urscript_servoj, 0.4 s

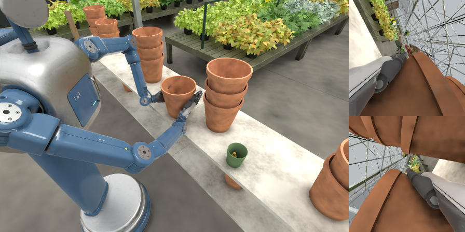R joints 49 -9 -95 53 -142 -34 -60, 571 487 1090, -45 84 30, 87 49 -8, 40, tips 79 147 105, 38 200 143, 6 218 145, -25 206 138, -54 175 121. L joints 33 76 -100 111 109 90 66, 546 508 1090, 87 -39 29, -43 -90 8, 41, tips 79 -148 104, 38 -204 137, 6 -218 145, -25 -205 138, -55 -174 122. Torso joints 590. Camera 640 -580 1863, -9 73 -68, 99 10 -3
servoj([0.8490, -0.1608, -1.6592, 0.9281, -2.4833, -0.5880, -1.0496]) # right
rq_move(180) # right
set_thumb([0.079, 0.147, 0.105]) # right
set_index([0.038, 0.200, 0.143]) # right
set_middle([0.006, 0.218, 0.145]) # right
set_ring([-0.025, 0.206, 0.138]) # right
set_little([-0.054, 0.175, 0.121]) # right
servoj([0.5677, 1.3260, -1.7464, 1.9309, 1.9042, 1.5638, 1.1464]) # left
rq_move(178) # left
set_thumb([0.079, -0.148, 0.104]) # left
set_index([0.038, -0.204, 0.137]) # left
set_middle([0.006, -0.218, 0.145]) # left
set_ring([-0.025, -0.205, 0.138]) # left
set_little([-0.055, -0.174, 0.122]) # left
set_torso([0.590])

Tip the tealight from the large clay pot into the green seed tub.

servoj([0.8322, -0.1939, -1.6679, 0.9048, -2.4726, -0.6167, -1.0145]) # right
rq_move(181) # right
set_thumb([0.078, 0.148, 0.105]) # right
set_index([0.038, 0.203, 0.137]) # right
set_little([-0.058, 0.174, 0.120]) # right
servoj([0.5780, 1.2842, -1.7271, 1.9105, 1.8951, 1.5702, 1.1756]) # left
rq_move(177) # left
set_thumb([0.077, -0.148, 0.105]) # left
set_ring([-0.025, -0.206, 0.138]) # left
set_little([-0.057, -0.173, 0.121]) # left
